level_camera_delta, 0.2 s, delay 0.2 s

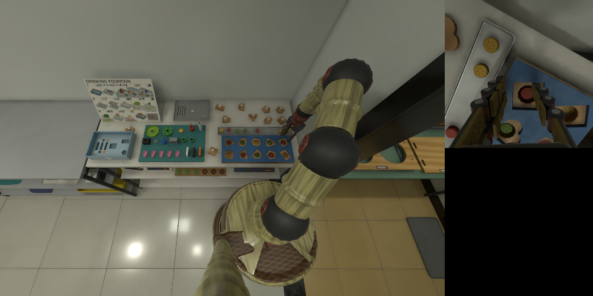R 416 997 536, 0 100 1, 50 0 -87, 40. Base. Camera 1867, 0 91 41, 100 0 0

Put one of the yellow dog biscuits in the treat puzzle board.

R535502573500500500500 B500500500
